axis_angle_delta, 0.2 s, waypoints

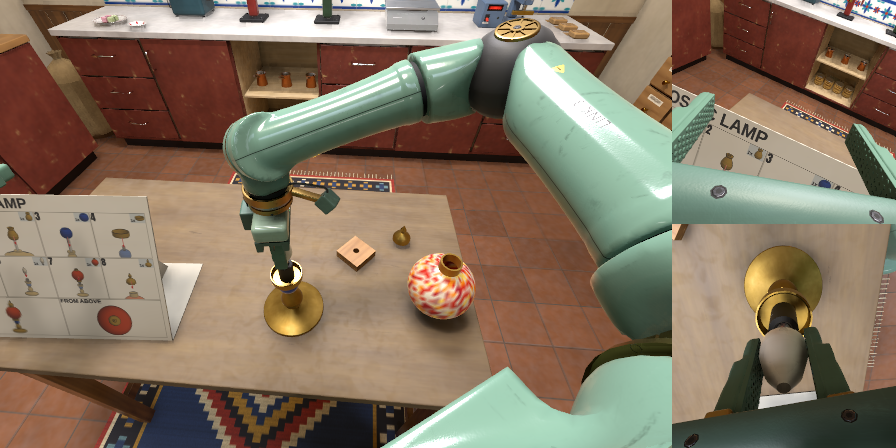R 453 -89 204, 0 1 -100, -93 36 0, 34. L 646 296 358, 96 -16 -25, -16 -99 1, 110. Base. Camera 129 -34 619, 61 -30 -73, -44 -90 0

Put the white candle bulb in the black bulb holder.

right position: 0.0 -0.2 0.0; rotation: 0.00 0.00 -1.00 27.5; gripper: 3.1
left position: 0.0 0.0 0.0
base: 0.0 0.0 0.0
